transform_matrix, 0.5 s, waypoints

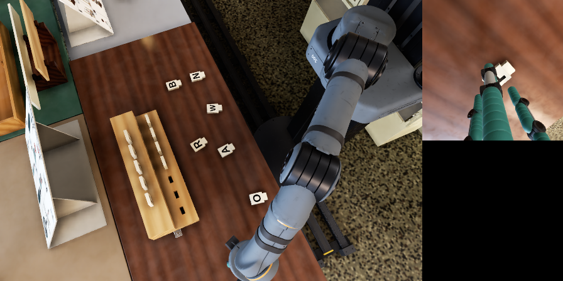R 541 388 37, 0 0 -100, -99 15 0, 54. Base. Camera 634 344 1013, -15 -34 -93, -92 39 1
matrix: -0.152 -0.988 -0.003 0.541 -0.988 0.152 -0.001 0.388 0.002 0.003 -1.000 0.037; gripper: 0.054
base: 0.000 0.000 0.000

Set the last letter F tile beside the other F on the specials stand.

matrix: -0.155 -0.988 -0.004 0.539 -0.988 0.155 -0.004 0.390 0.005 0.003 -1.000 0.018
